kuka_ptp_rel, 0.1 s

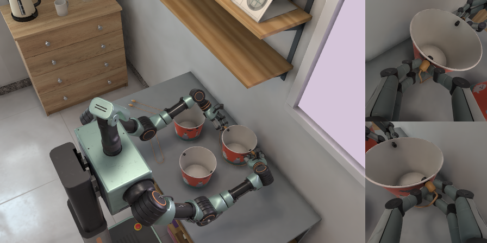R joints 40 5 63 53 -75 21, 713 -110 129, 42 72 -55, 89 -46 8, 0, tips 0 -4 143, 12 21 149, -12 1 144. L joints 39 2 70 43 -83 49, 692 97 131, 36 -65 -67, -75 -62 20, 5, tips 0 10 145, 12 -16 148, -12 -8 145. Torso joints 696. Base. Camera -147 -730 1576, 36 52 -77, 85 -53 4

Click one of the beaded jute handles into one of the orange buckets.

R: PTP_REL {A1 0.40, A2 -0.03, A3 -0.65, A4 0.01, A5 0.13, A6 -0.22}
R: GRIP(2.7)
R: SET_thumb({thumb_x 0.0, thumb_y -3.8, thumb_z 0.2})
R: SET_index({index_x 0.0, index_y 2.3, index_z 0.0})
R: SET_middle({middle_x 0.0, middle_y 3.0, middle_z 0.0})
L: PTP_REL {A1 0.23, A2 0.04, A3 -0.43, A4 0.06, A5 0.13, A6 -0.15}
L: GRIP(5.5)
L: SET_thumb({thumb_x 0.0, thumb_y 3.4, thumb_z -0.3})
L: SET_index({index_x 0.0, index_y -2.6, index_z -0.1})
L: SET_middle({middle_x 0.0, middle_y -2.8, middle_z 0.1})
